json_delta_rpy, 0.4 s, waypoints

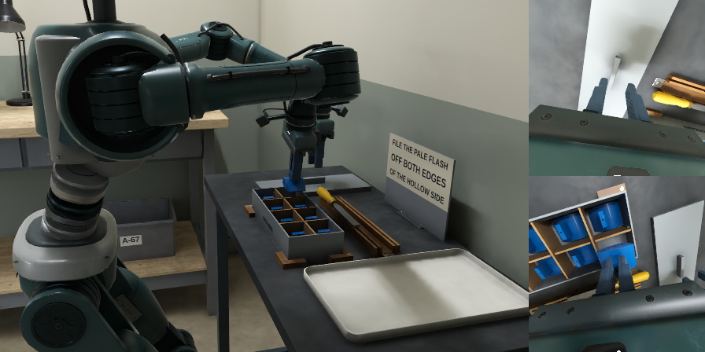R 422 105 103, -1 20 -98, 5 98 20, 7. L 540 269 81, -2 0 -100, 7 -100 0, 30. Base. Camera 42 -955 451, 27 92 -30, 96 -28 1

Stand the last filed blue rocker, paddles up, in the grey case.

{"right": {"position": {"x": -2.5, "y": 3.5, "z": -2.0}, "rotation": {"roll": 1.1, "pitch": -0.4, "yaw": 2.0}, "grip": 0.00}, "left": {"position": {"x": 0.7, "y": 6.6, "z": -1.0}, "rotation": {"roll": 0.3, "pitch": -0.8, "yaw": -3.6}}, "base": {"forward": -0.2, "left": 0.0, "turn_left": 0.0}}
